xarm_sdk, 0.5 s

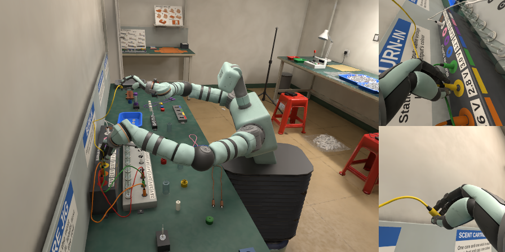R 749 23 347, 89 27 -35, 44 -42 79, 7, tips 11 26 105, 20 46 105, 4 45 105. L 751 354 151, 35 15 -93, -58 81 -9, 5, tips 11 -31 104, 21 -49 106, 5 -49 105. Base. Camera 423 1214 747, -1 -89 -45, -100 -2 5
right.set_servo_cartesian([748.6, 22.6, 347.4, 114.1, -29.7, 94.5])
right.set_gripper_position(72)
right.move_thumb(11.4, 26.1, 104.7)
right.move_index(20.4, 45.6, 105.1)
right.move_middle(3.9, 45.3, 105.2)
left.set_servo_cartesian([751.1, 354.2, 150.6, -174.7, 21.7, -142.2])
left.set_gripper_position(51)
left.move_thumb(11.4, -31.2, 104.2)
left.move_index(20.5, -48.6, 105.6)
left.move_middle(5.1, -48.6, 105.0)
base.move(0.0, 0.0, 0.0)

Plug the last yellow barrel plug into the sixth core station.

right.set_servo_cartesian([748.6, 22.7, 347.6, 114.1, -29.7, 94.5])
right.set_gripper_position(3)
right.move_thumb(12.9, 44.1, 98.7)
right.move_index(18.1, 38.0, 102.2)
right.move_middle(4.1, 36.4, 100.4)
left.set_servo_cartesian([754.1, 353.2, 147.2, -179.5, 21.4, -143.9])
left.set_gripper_position(0)
left.move_thumb(14.4, -46.2, 99.2)
left.move_index(18.2, -39.7, 102.6)
left.move_middle(5.1, -41.6, 102.0)
base.move(0.0, 0.1, 0.0)
